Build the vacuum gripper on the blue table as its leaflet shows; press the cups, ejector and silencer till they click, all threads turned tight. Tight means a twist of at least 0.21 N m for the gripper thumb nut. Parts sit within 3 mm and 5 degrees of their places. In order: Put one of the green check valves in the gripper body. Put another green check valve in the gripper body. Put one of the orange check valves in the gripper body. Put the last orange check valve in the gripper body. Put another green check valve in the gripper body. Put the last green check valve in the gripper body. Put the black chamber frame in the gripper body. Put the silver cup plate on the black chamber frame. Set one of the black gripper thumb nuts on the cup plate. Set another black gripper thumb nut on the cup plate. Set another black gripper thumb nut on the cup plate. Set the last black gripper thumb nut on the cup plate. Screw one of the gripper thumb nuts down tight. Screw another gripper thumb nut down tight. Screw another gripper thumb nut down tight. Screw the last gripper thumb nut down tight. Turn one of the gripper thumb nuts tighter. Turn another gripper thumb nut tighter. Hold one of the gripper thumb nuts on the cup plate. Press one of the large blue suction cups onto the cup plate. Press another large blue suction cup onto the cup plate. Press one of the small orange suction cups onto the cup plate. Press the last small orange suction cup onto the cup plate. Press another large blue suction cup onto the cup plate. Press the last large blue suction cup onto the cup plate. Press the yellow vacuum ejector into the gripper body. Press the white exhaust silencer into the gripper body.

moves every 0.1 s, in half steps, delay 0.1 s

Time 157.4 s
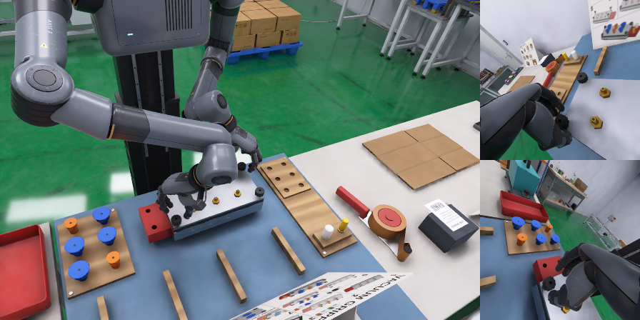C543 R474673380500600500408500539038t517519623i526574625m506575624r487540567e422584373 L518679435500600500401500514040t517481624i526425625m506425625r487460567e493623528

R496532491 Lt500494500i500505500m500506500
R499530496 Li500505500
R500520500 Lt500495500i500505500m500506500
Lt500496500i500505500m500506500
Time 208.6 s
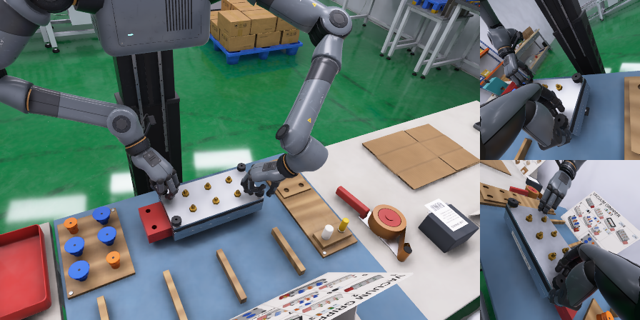C543 R461680406500600500593500463035t517521623i526573625m506572624r487540566e353604413 L532679410501600501600499496035t517479624i526427624m506427625r487460567e571579476

R497498495500412500500e527420373 L498498500498412501500
R497498493502432500500e530444417 L498500501498432501500
R499498498502444500500e531460437 L498500501498442501500
R500496500502446499500e539458437 L496500501498446501500
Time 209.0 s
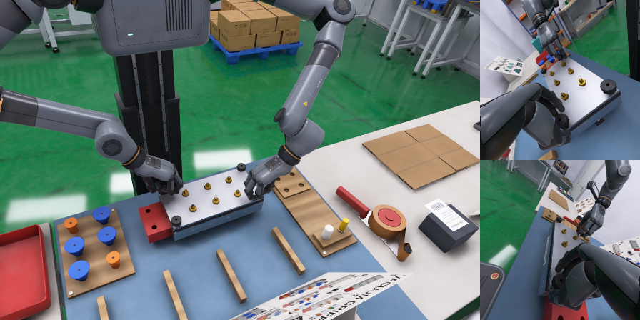C543 R460680405499600499598501522035t517521623i526573625m506572624r487540566e359592392 L532679410501600502585498553035t517479624i526427624m506427625r487460567e573574486

R500498502502446500500 L494500501498448501500e495522550
R499498498500444500500 L494500501498446501500
R499500498500442500500 L496500501498442501500
R500498498501442502500 L496498499498442500500
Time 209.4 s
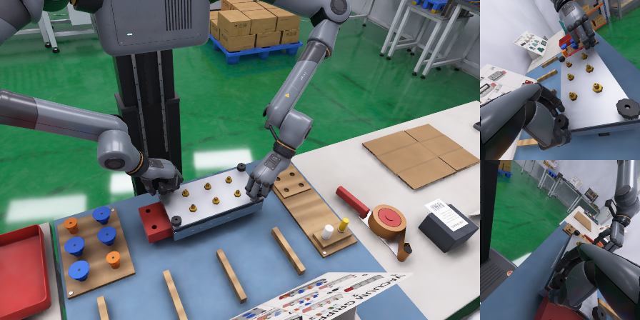C543 R460680405501600499581500559035t517521623i526573625m506572624r487540566e370582379 L531680410500600502557499582035t517479624i526427624m506427625r487460567e570582499

R500498500501434502500 L498500500498434500500
R500500500500414502500e575496468 L496500499498416500500
R500498500500398502500t500503500i500496499m500498500 L498500500499398498500t500497500i500502501m500504500
R502496500501388502500t500505500i499494499m500496500 L504500499499386498500t500495500i500504500m500506499
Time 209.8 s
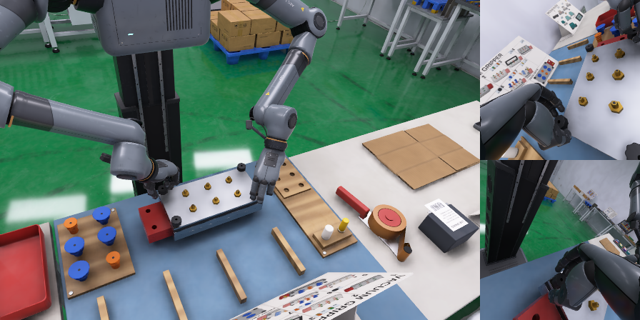C543 R460680405500600499538501593035t517521623i526572625m506572624r487540566e386580371 L530680409498600501505499600035t517479624i526427624m506427625r487460567e554604515

R502498499501384502500i500495500 L506500499499382498500i500504500m500506500
R502500499500382502500t500504500i500497500m500496500e609506490 L504500499499380498500t500496500i499506500m500505500e362596482
R502500499500392502500t500503500i500497500m500496500 L500500498500392498500t500496500m500505500
R502498499500434502500t500499500i500496500m500496500 L498500500500436498500t500496500i500505500m500505500
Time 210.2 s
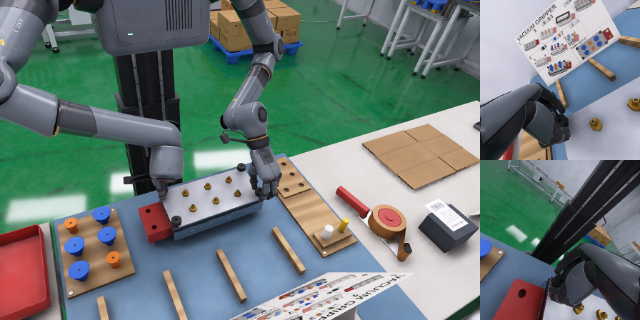C543 R460680405501600500455501589025t517525623i525567624m506568624r487540566e406581369 L531680409498600500428499569024t517474624i525433625m506434625r487460567e526624514

Rm500496500 L498498501500478498500t500501500i499506500m500500499
R500500500i500496500m500501500 Li500503500
Rt500504500i500499500m500499500 Lt501492498i500504499m500505498r500500499
Rt501512497i500496498m500496498r500500498 Lt502484496i499507497m500508497r500500497
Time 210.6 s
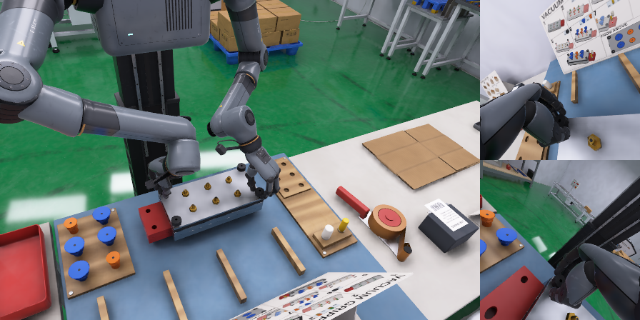C543 R460680405500600500440500580024t517524623i525564625m506566624r487540566e409581370 L531679409499600499416499555023t517475624i525435626m506434624r487460567e523626512

Rt501518495i499493497m500492497r500500497 Lt502479494i499510496m500511496
R500500500500510500500t501512497i500494498m500494498 L498500500500510498500t501485496i499508497m500508497r500500497
R500498502500552500500i499493499m500493498r500500497 L498500500500552498500t501487497i499507498m500507498r500500497
R500498502500596500500r500500497e420494500 L498500500500596500500r500500497e604438538
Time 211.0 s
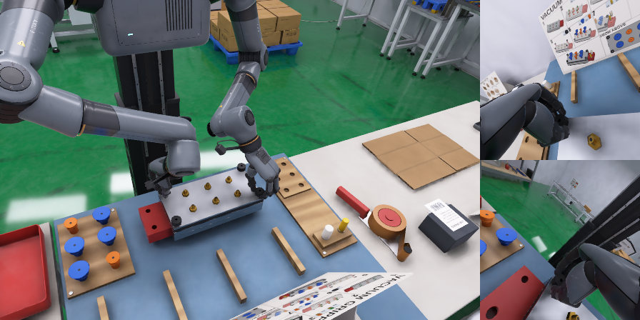C543 R460680405500600500446500584019t517528623i525564624m506565624r487540564e405582370 L531680409500600500421500561019t516472623i525436624m506436624r487460563e527624515

R500500502500614500500 L498500501500616500500t502486496r500500497
R500500500500616498500t501514497i499493498r500500497 L498500501500618500500t502484496i499508498m500509497r500500497
R500500500500612498500t502516496m500492497e401486518 L496500501500612502500t502482495e633384465
R500500500500606498500t502518495i499492497m500491497r500501497e408492526 L496500501501608502500t502481494i499509497m500510496r500499497
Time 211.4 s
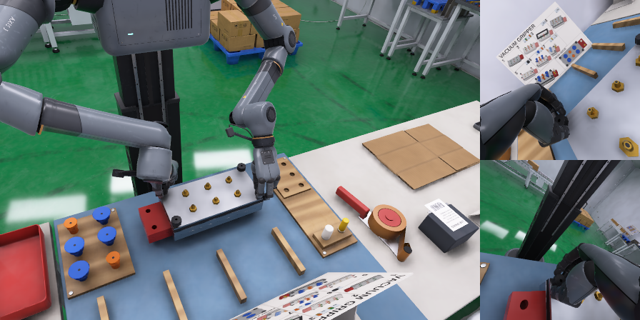C543 R460680405499600499526501597019t517528623i525563625m506565624r487540560e384580372 L530680409501600500491500600019t517472623i525437624m506436624r487460560e555603515

R500500500500588498500e416510536 L500500500501588502500
R500498500501568496500r500501498 L500500500501566502500
R500498500500558498500r500501498 L498500500500556502500r500499499
R500498500500554498500t501516495 L500500500500554502500e533426421
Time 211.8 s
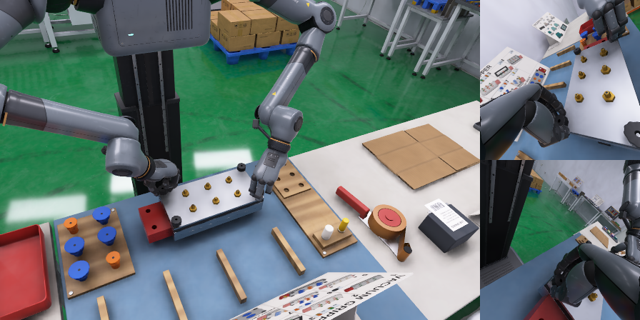C543 R460680405500600500576500564019t517528623i525563624m506565625r487541558e369583380 L531680410501600501550499586018t517472623i525437624m506437624r487459557e570582498

R502498500500554498500t502517495m500491496r500501499 L502500500502554500500
R502500500500552498500t502515496i499493498m500492497 L502500500502552499500e511456427
R502498500500552500500t502517494i499492497m500491496r500501500 L502500500502552499500
R504498501498552500500 L502500500502554500500e494520480
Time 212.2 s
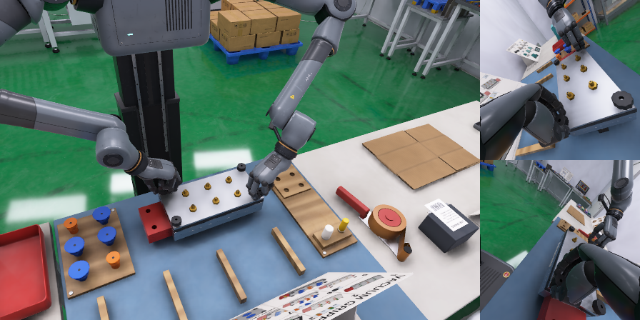C543 R460680405500600501595500530019t517528623i525563624m506565625r486542556e358592393 L531680410501600500579499561018t518471623i525436624m506437624r487458557e573572484

R504500501498558500500t502517495 L502500500502560500500
R504498501498574500500 L504500501502576500500
R504498501498590500500 L504500501502592500500
R504498499498604500500 L504500501502604500500t500482495r500499500
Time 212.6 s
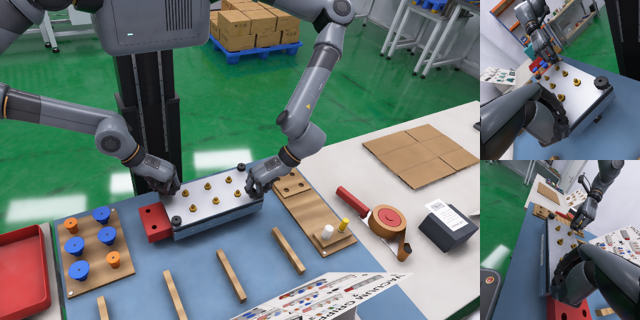C543 R460680406500600501598500481019t517528623i525563624m506564624r486543556e352607419 L531679410500600500599500515018t518471623i525436624m506436624r487458557e571579477

R504498499500612500500 L504500501502612499500e472520416
R502498499500618500500 L502500499502618499500
R500498498498618501500e600546661 L502500499502618499500e464508418
R500500498498618501500 L500500498500616498500
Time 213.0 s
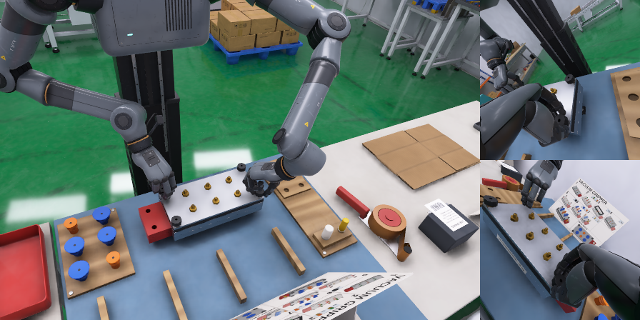C543 R461680406501600501552501415019t517528623i525563624m506564624r486543556e366621458 L532679410500600500577500437018t517471623i525436624m506436624r486457557e564582460

R502500499500618502500t502515496i499493498m500493497e612530559 L500500498501616496500t501485495i499507498m500509496
R502500499500618500500t501507498i500497499m500497499e596536485 L500500498501616496500t500493499i500503500m500504499
R500498498500614500500t500499500i500501500m500501500e598532476 L499500498500614498500t501500500i500499500m500499500
R500498498500576500500t500499500m500501500 L499500498500578498500t500501500i500498500
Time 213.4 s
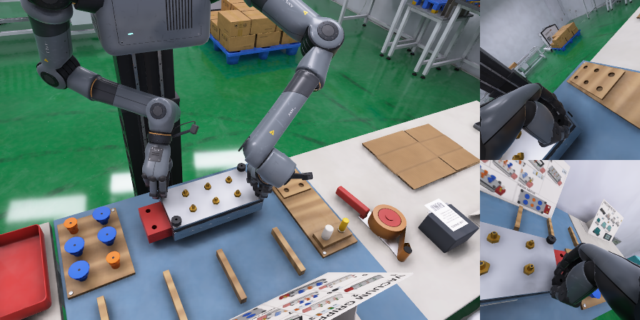C543 R461680405501600500467500405020t517527623i525563624m506565624r486543556e388628463 L532679409500600500501500400020t516472624i525436625m506436624r486457557e558582449

R504498501500530502500t500499500i500502500m500502500 Lt500501500i500498500m500498500
Rt500499500i500503500m500503500 L500500502500504500500t500502500i500498500m500498500
Rt500496500i500505500m500505500 L500500500500500500500t500504500i500496500m500495500
Ri501506500m500507500r500499505 L498500500t500506500i501494500m500494500r500501504
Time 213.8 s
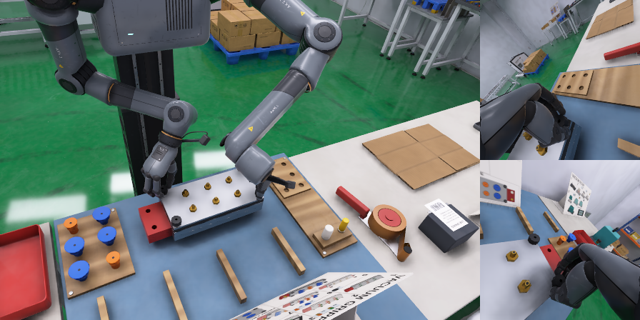C543 R461680405500600499446499416024t517525623i525566624m506567624r486543556e393628464 L532679409500600500477500403025t517475624i525434625m506433625r486457557e558581448

Rm500505500r500497506 Lr500503506
Rt500498500i500504500m500502500r500498507 Lt500502500r500503507
R500500502500498500500i500502501r500499505 L500500500500496500500r500501505
R500500500500462500500r500500504 L500500502500460500500i500499500r500500504
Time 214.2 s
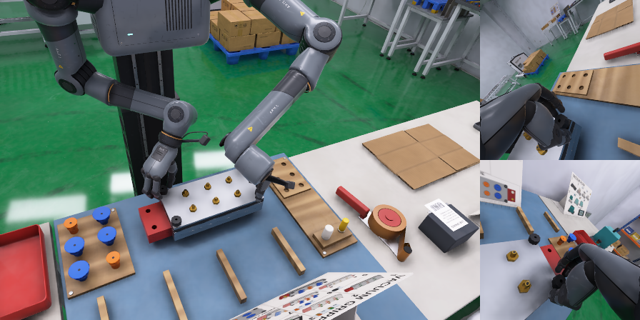C543 R461680405500600500446500416034t517522623i526572624m506573624r487540563e393628464 L532679409500600500478500403035t517479624i526428625m506427625r487460563e558581448

R500500500500414500500r500500503e398492452 L500500502500414502500e513504524
R498500501500388500500 L500500502500390502500r500500502
R497500503500382500500e373464409 L500498500500384500500
R499500504500382500500 L500498502500382500500
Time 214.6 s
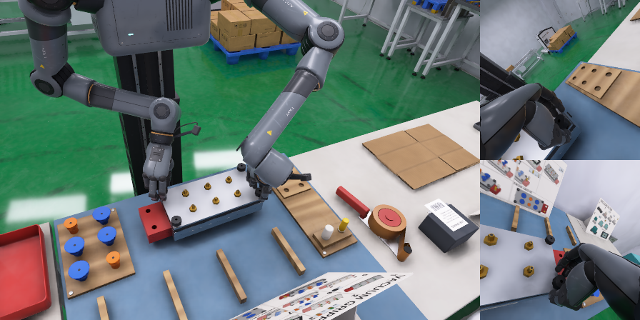C543 R461680405500600500506500400034t517521623i526572625m506573624r487540566e370624450 L532680409501600500539499408035t517479624i526427625m506427625r487460566e562583455

R500498502500382498500e402438375 L501500502500382502500e535494572
R501498502500382498500 L501500502499382504500
R500498502500382498500e450414343 L500500500498382501500
R498498501502386500500 L498500501500388502500
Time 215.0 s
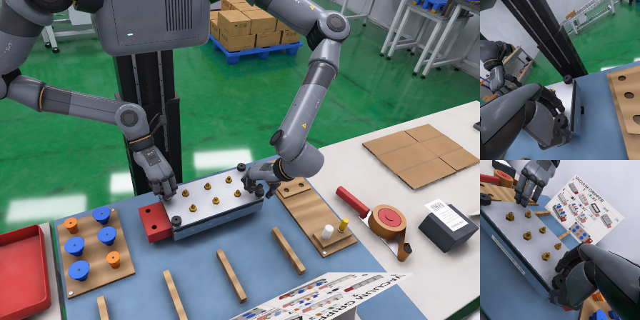C543 R461680406500600499580500440034t517521623i526572625m506573624r487540567e353610421 L532679410501600501596499471035t517479624i526427625m506427625r487460567e569581472

R496498499502392500500 L496500501500394502500e522472575
R497498497502408499500e526416372 L498500500498408501500
R497498495502428499500e528440414 L498498500498426501500
R498498500502440500500e531456435 L498500501498440501500
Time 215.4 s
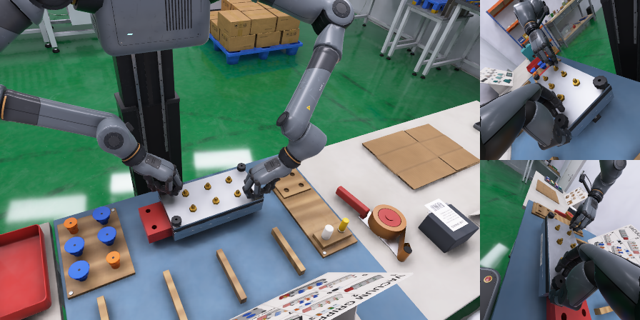C543 R460680405500600499600500509034t517521623i526572625m506573624r487540567e357593395 L532680410501600501591499542035t517479624i526427625m506427625r487460567e573576484

R498498501502444500500 L498500501498444501500
R498498500502446500500e551448430 L495500503498446501500e496520552
R499498496500444500500 L492498500498444501500
R500500500500442500500 L494500501498444500500
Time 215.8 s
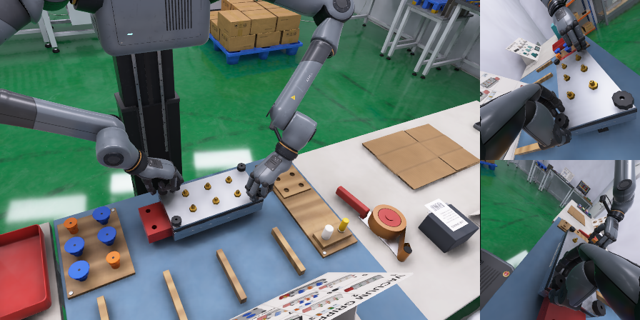C543 R460680405500600500587500549034t517521623i526572625m506573624r487540567e367583381 L531680410500600502566499575035t517479624i526427625m506427625r487460567e572579495

R500500500500442502500 L496498501498442500500
R498500500501434504500e573472458 L498500500498434500500
R499500498501416502500 L499500498498418500500
R500498498502400500500t500502500i500496499m500498500 L499500498498400500500t500497500i500503500m500503500
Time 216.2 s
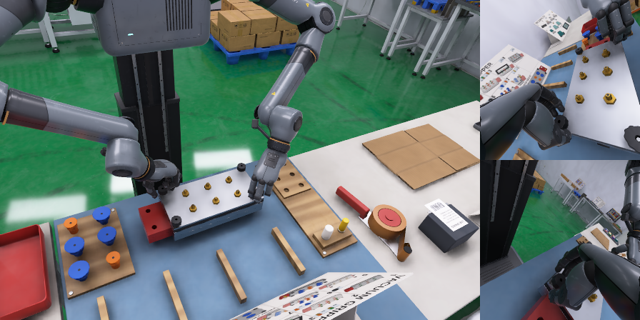C543 R460680405500600499556501583034t517521623i526572625m506573624r487540567e382577372 L530680409499600502525499597035t517479624i526427625m506427625r487460567e561597511

R502498500501390502500t500505500i499494499m500496500 L502500499499388498500t500495500i500505500m500505500
R502498500500382502500i499495500m500496500 L504500501499382498500t500495500m500505500
R502498500500382502500t500504500i500497500m500496500e609506492 L504500501499380498500t500495500i500505500m500505500e359598488
R502500499500390502500t500503500i500497500m500496500 L502500500501388496500t500496500i500505500m500505500
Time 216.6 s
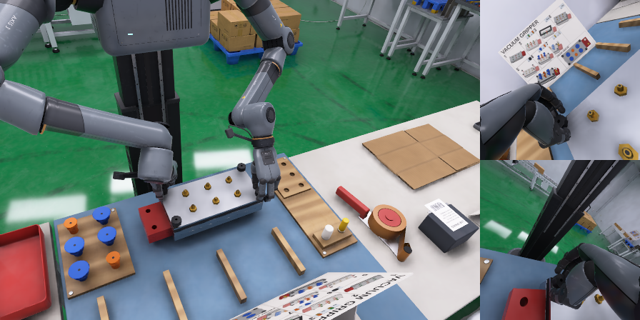C543 R460680405501600500477501597026t517525623i525567624m506569624r487540567e402580369 L530680409498600500446499584026t517474624i525432625m506432625r487460567e532620517

R502500499500430502500t500499500i500496500m500496500 L500498498501430496500t500496500i500505500m500505500
R500500500500474502500i500496500m500496500 L498498500500474498500t500501500i500505500m500500499
R500498500500494502500i500501500m500498500 Lt501495499i500502500m500503499
Rt501507499i500498499m500498499r500500499 Lt502487496i500504498m500506497r500500497
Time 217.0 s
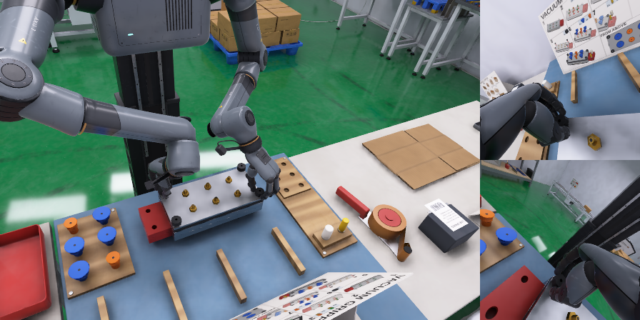C543 R460680405500600500440500580023t517525623i525564625m506565625r487540567e410580369 L531680409499600500416499554022t516474624i525436625m506434625r487460567e522626512

Rt501515496i500495498m500495497r500500497 Lt502485496i500506498m500508498
Rt502520494i499491497m500492496 Lm500507497r500500497
Rt501512497i500494499m500494498r500500497 Lt501488497r500500497
Rr500500497 Lr500500497
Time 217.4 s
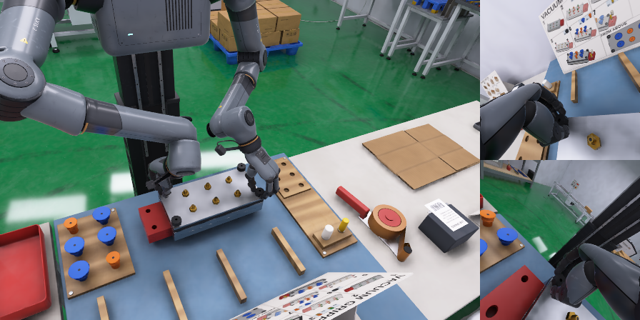C543 R461680405500600500439500579019t517529623i525564624m506565624r487541564e411580369 L531680409499600500416499555019t517471623i525436625m506435625r487460564e522626512

R498498501 L500498500r500500497
Rr500500497
R498500500 Lr500500497
Rr500500497
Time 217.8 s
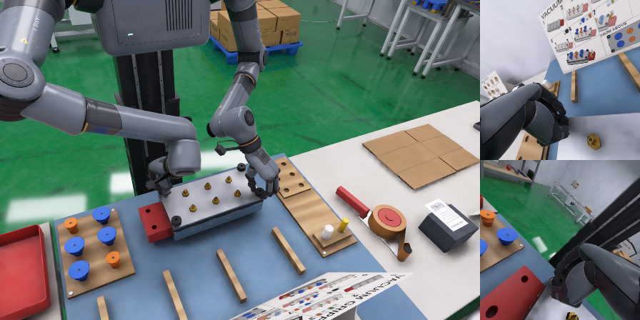C543 R461680405500600500439500579019t517528623i525564624m506565624r487541560e411580369 L531680409499600500416499555019t517471623i525436625m506435624r487460560e522626512

hold
R498500500500526500500t502514497i500494498m500493498r500501498 L500498500500526500500r500499498
R498500501500572500500i499493498r500501498e439496496 L500498500500572500500e578458535
R498498501500606500500t502515496i499492498m500492497 L498498500500606498500t501486496i500506498
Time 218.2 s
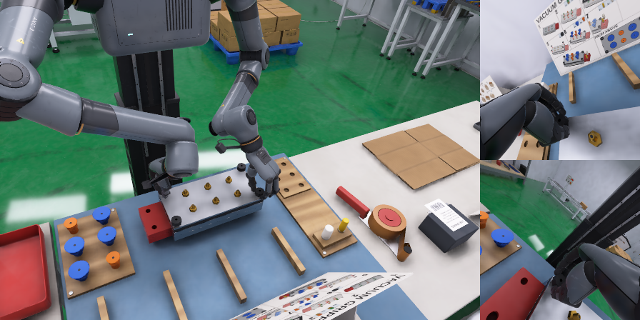C543 R460680405500600500460500592019t516528623i525564624m506564624r487541558e405580369 L531680409499600500432499573019t517471623i525436625m506435624r487459557e529622516

R498500501500618498500t502517495m500491497r500501499e396488507 L498498500500616500500t501484495i499507497m500507497r500498499e634406517
R498500501500616498500t503519494i499491497m500491496 L498498500500616502500t501482494i499508497m500508497
R498500500500612498500 L498498501500614502500t502481494m500509497
R498500500500602498500r500501500 L498496501500602502500
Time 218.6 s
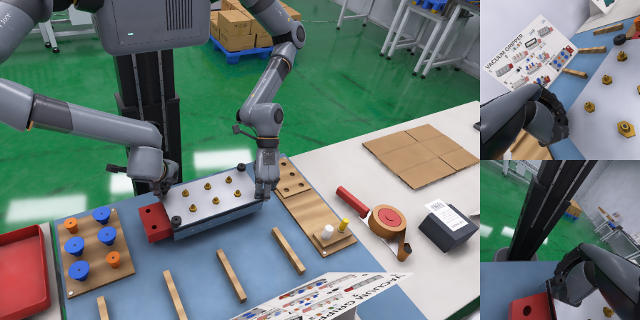C543 R460680405499600499542501591018t516529623i525563624m506564624r487542557e384577371 L531680410501600501510499599019t516471623i525437624m506435624r486457556e557601513

R500500500500582498500 L500496500500580502500
R500498500503566497500 L500496500500564502500
R500498500501558496500 L498498500500556502500
R500498502500556498500 L500498500501556502500
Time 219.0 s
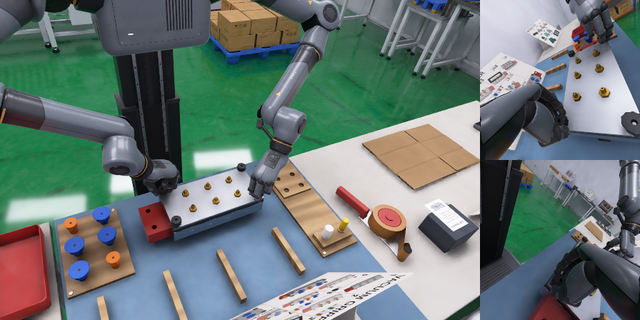C543 R460680405499600500582500557018t517529623i525564624m506564624r486543557e370581378 L531680410500600500558500581019t516471623i525437624m506436624r486457556e571582498

R501498502500556498500 L502498500502556500500
R502498500500556498500 L502498500500554498500
R502498500499556498500e449554577 L502496500500554500500e497506467
R503498503498556500500 L502496500502558500500
